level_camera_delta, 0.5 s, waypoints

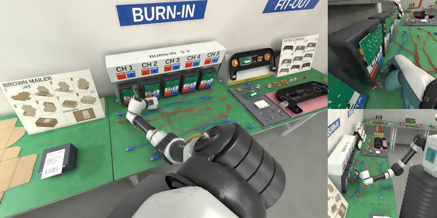R -84 663 631, -21 77 61, 95 1 32, 11, tips 17 29 124, 15 66 126, 7 43 74, -10 40 66, -22 39 59. Base. Head -49 49. Camera 688, 1 76 65, 100 -2 0

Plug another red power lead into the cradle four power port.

R508502476500500500501t496499500i500500500m500500499r500500500l500500499 B500500500
